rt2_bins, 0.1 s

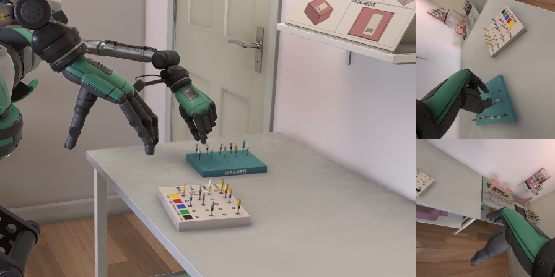R 370 -418 294, 0 0 -100, 100 0 0, 96, tips 15 -12 123, 21 106 124, 4 106 125, -13 107 122, -28 104 102. L 553 292 84, 28 15 -95, -49 87 0, 5, tips 15 -33 125, 16 -61 125, 7 -44 74, -10 -40 66, -21 -39 59. Camera 437 -1421 614, 8 95 -30, 100 -7 4

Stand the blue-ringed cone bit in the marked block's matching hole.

0 128 128 128 128 128 128 0 128 128 128 128 128 128 128 128 128 128 128 128 128 128 128 127 130 126 127 128 126 241 128 128 128 128 128 128 128 128 128 128 128 128 128 128 128
